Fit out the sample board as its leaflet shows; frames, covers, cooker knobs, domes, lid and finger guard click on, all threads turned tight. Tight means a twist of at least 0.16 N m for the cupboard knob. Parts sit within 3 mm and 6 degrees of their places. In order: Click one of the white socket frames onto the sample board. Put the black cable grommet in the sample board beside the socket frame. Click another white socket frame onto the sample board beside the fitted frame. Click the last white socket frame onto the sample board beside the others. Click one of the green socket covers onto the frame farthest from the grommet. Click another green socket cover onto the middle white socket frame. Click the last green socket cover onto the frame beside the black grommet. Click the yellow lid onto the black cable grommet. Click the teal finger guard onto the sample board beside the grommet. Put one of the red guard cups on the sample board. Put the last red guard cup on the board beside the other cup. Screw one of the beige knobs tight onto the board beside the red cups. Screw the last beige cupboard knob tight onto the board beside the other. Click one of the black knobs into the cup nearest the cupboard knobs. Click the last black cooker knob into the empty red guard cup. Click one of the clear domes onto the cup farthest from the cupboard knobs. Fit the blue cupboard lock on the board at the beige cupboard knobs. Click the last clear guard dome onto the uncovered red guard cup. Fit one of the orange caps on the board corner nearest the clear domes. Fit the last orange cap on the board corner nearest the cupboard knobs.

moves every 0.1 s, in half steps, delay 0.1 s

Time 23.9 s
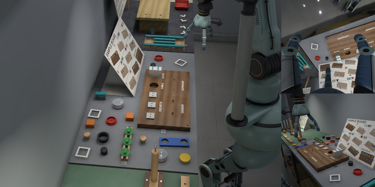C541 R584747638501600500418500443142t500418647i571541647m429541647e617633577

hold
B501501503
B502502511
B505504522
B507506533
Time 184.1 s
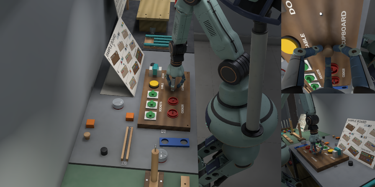C541 R550801606500600500577500436031t500475645i520512646m480511645e560655585

R500500500500386500500i502501501
R501500498500386500500t500499501m498501501
R500500500500384500500t500498501i502501501m498501501
R500500500500386500500m498501501
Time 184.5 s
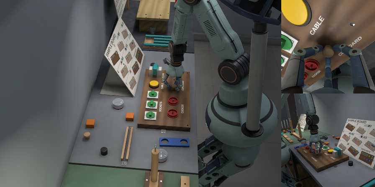C541 R550801606501600500599499517034t500475646i522513646m478512645e560655585

R500500500500386500500
R500500500500384500500t500499500
R500500500500384500500
R500500500500394500500
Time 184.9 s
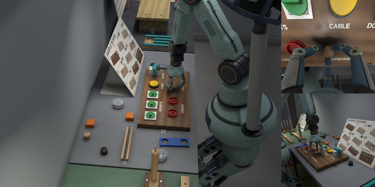C541 R550801606500600500552500586037t500473646i523513647m477513646e560655585

R500500500500434500500
R500500500500474500500i501500500
hold
hold
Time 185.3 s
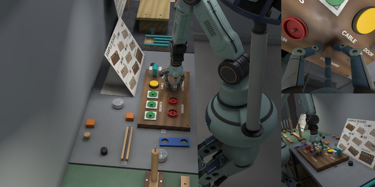C541 R550801606500600500502500600038t500473646i523513647m477513646e560655585

Rt500505500i495497500m505498500
Rt500504500i496498499m503499499
Rt500511496i485492494m515492494
Rt500504500i496498500m504498500
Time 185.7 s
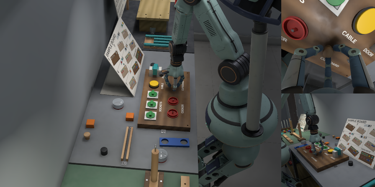C541 R550801606500600500502500600031t500477646i520512646m480512646e560655585

Rt500501500i499499500m500499500
Rt500511496i485492493m514492493
Rt500522488i472484481m527484482
Rt500527484i466481474m533481475
R500500500500508500500i467482475m532482476
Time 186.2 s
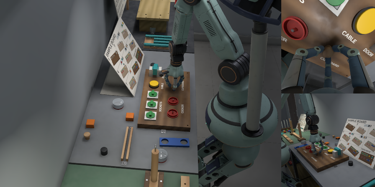C541 R550801606500600500502500600025t500480645i518510646m482511645e560655585

R500500500500542500500t500525486
R500500500500578500500
R500500500500596500500m531481477
R500500500500598500500
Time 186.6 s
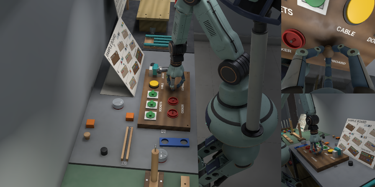C541 R550801606500600500541500591024t500480645i518510645m483511645e560655585

R500500500500598500500
R500500500499598502500
R500500500499600502500
R500500500500594500500
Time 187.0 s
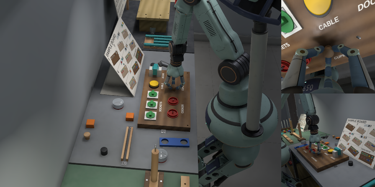C541 R550801606500600500588500548024t500480645i518510645m483511645e560655585

R500498500500568500500
R500498500500540500500
R500500500500528500500i466484476
R500500500500526500500
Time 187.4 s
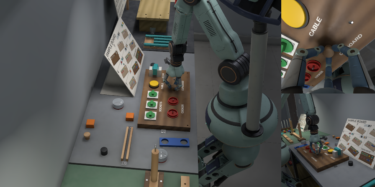C541 R550801606500600500600500496024t500480645i519508645m484512645e560655585

R500498500500526500500i465486475m529479477
R500498500500526500500
R502500501500520500500
R502500501500512500500
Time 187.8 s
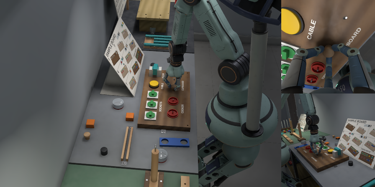C541 R550801606500600500597500478024t500480645i520508645m484512645e560655585

R500498500500510500500i464487475m528478477
R500500500500498500500
Ri463488475m527477477
hold
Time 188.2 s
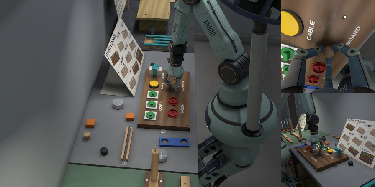C541 R550801606500600500597500476024t500480645i520508645m484512645e560655585

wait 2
R500500500500504500500t500520489i470487481m524483483
Rt500508497i487496495m509492495
Rt500499500i500501500m499500500
R500496500t500497500i502502500m497501500
